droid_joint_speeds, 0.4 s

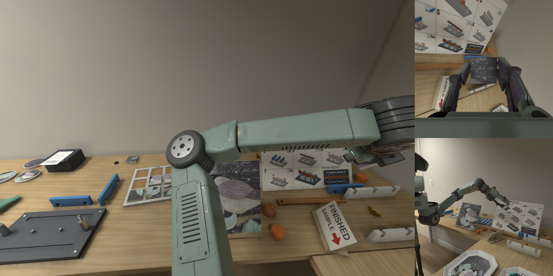R joints -45 108 60 117 106 80 -111, 749 -184 288, 76 -26 -60, 22 -76 61, 55. Torso joints 619. Base. Camera 237 42 526, 78 41 -47, 46 -89 0

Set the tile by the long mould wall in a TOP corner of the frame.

[0.00, 0.00, 0.00, 0.00, 0.00, 0.00, 0.00, 0.61, 0.000, 0.021, 0.151, 0.273]
